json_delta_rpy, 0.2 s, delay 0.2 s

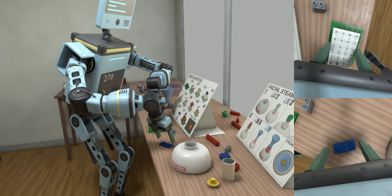R 576 -276 41, 13 35 -93, 94 -33 0, 79. L 442 -85 55, 10 -18 -98, -89 -46 0, 62. Base. Camera 971 -1171 478, -46 86 -24, 89 46 -7

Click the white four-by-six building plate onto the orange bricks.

{"left": {"position": {"x": -0.3, "y": -0.4, "z": -3.7}, "grip": 0.48}}
